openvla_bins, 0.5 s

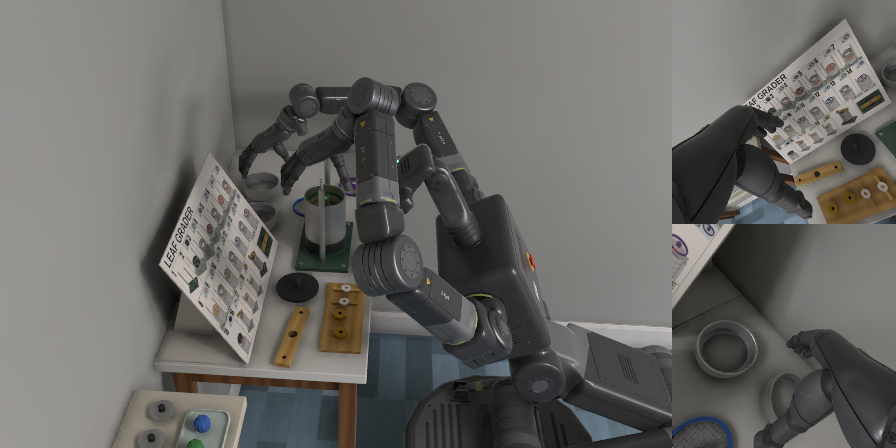R -180 -138 1936, 1 80 59, -99 10 -12, 96, tips 15 -18 120, 21 112 121, 4 112 122, -13 112 118, -28 108 100. L -35 -78 1438, 0 81 59, 100 4 -7, 96, tips 15 12 123, 21 -106 124, 4 -106 125, -13 -107 122, -28 -104 102. Base. Camera 1132, 0 -81 -59

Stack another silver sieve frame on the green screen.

109 124 176 127 126 128 255 128 128 128 128 128 128 128 128 128 128 128 128 128 128 128 128 128 128 128 128 128 255 128 128 128 128 128 128 128 128 128 128 128 128 128 128 128 128 128 128
